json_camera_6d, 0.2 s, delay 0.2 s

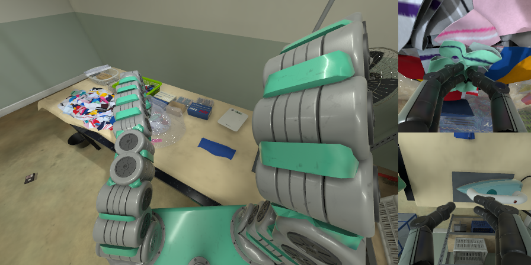R 385 52 617, 0 64 77, 40 -70 59, 33, tips 0 -26 146, 12 25 147, -12 25 147. L -389 -130 1029, 0 64 76, -91 -32 27, 3, tips 0 12 146, 12 -9 147, -12 -6 147. Camera 747, 0 -64 -77
{"right": {"position": [0.385, 0.052, 0.617], "rotation": [-0.916, -0.310, 0.256, 0.402, -0.700, 0.591], "gripper": 0.033, "thumb": [0.000, -0.026, 0.146], "index": [0.012, 0.025, 0.147], "middle": [-0.012, 0.025, 0.147]}, "left": {"position": [-0.389, -0.130, 1.029], "rotation": [-0.418, 0.695, -0.585, -0.908, -0.320, 0.270], "gripper": 0.003, "thumb": [0.000, 0.012, 0.146], "index": [0.012, -0.009, 0.147], "middle": [-0.012, -0.006, 0.147]}}

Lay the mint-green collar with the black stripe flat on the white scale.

{"right": {"position": [0.385, 0.052, 0.617], "rotation": [-0.916, -0.310, 0.256, 0.402, -0.700, 0.591], "gripper": 0.033, "thumb": [0.000, -0.026, 0.146], "index": [0.012, 0.025, 0.147], "middle": [-0.012, 0.024, 0.147]}, "left": {"position": [-0.389, -0.131, 1.026], "rotation": [-0.418, 0.693, -0.587, -0.908, -0.318, 0.272], "gripper": 0.000, "thumb": [0.000, 0.004, 0.143], "index": [0.012, -0.001, 0.144], "middle": [-0.012, 0.000, 0.144]}}
